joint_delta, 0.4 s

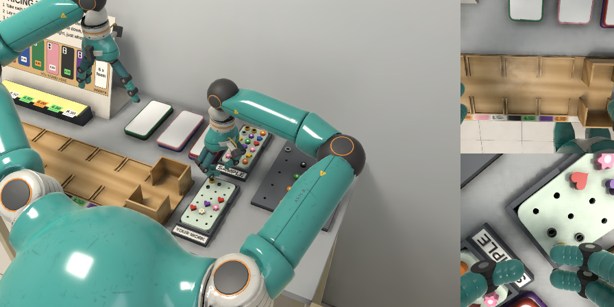R joints 135 48 -78 101 -73 90 115, 471 -9 50, -4 2 -100, -85 53 4, 20, tips 0 -19 129, 12 18 131, -12 18 131. L joints 159 88 -81 104 -55 115 -33, 427 266 245, 0 0 -100, 0 -100 0, 126, tips 0 75 145, 12 -74 147, -12 -74 147. Torso joints 259. Base. Camera -287 -416 928, 65 33 -69, 45 -89 0

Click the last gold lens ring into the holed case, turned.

R486549485383481523490502t500499500i500501500m500502500 B500500500
